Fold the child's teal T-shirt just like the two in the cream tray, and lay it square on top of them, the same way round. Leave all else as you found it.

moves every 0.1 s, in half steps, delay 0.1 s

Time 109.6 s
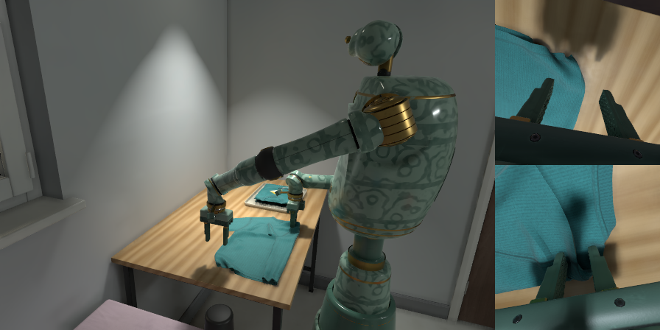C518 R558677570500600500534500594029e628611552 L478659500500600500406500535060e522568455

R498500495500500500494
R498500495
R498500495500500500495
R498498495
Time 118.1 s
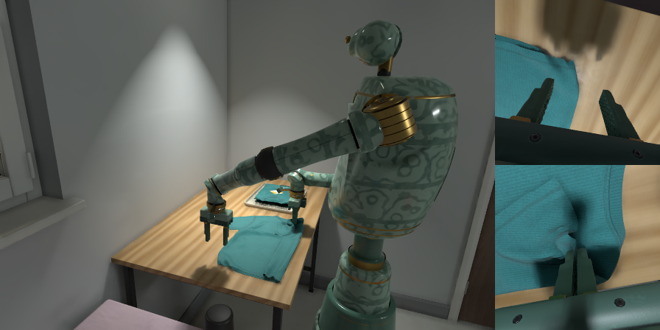C518 R560674571499600500534500594002e630611551 L478659500500600500406500535060e522568455

R504482506503500511500
R504478506505500512500e526496498
R504478506505500512500
R504478506505500512500
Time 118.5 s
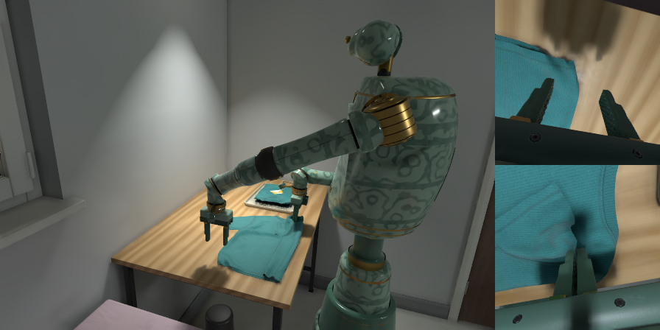C518 R560671572493600502534500594002e635611550 L478659500500600500406500535060e522568455

R504480506505500512500
R504478506504500513500
R505478507505500516500
R507478508506500519500
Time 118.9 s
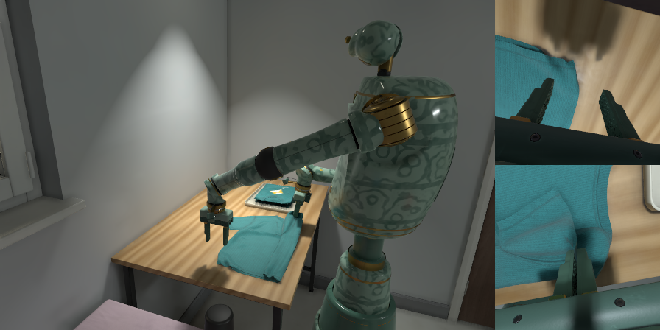C518 R561666574483598506534500594002e640609548 L478659500500600500406500535060e522568455

R508480506508500520500
R509480505508500520500
R511478505508500520500
R512478504506500519500
